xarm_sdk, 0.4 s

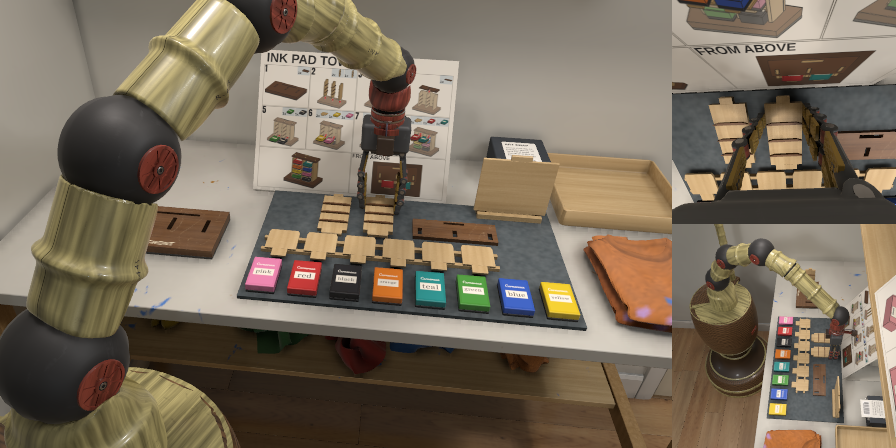R 722 -90 32, 0 0 -100, 34 -94 0, 57. Base. Camera -203 -417 662, 74 34 -58, 43 -90 3
arm.set_servo_cartesian([722.5, -90.2, 32.0, -179.7, 0.1, 19.7])
arm.set_gripper_position(366)
base.move(0.0, 0.0, 0.0)

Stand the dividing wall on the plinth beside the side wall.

arm.set_servo_cartesian([710.2, -72.4, 81.9, -176.2, -3.5, 23.3])
arm.set_gripper_position(303)
base.move(0.2, 0.3, 0.0)
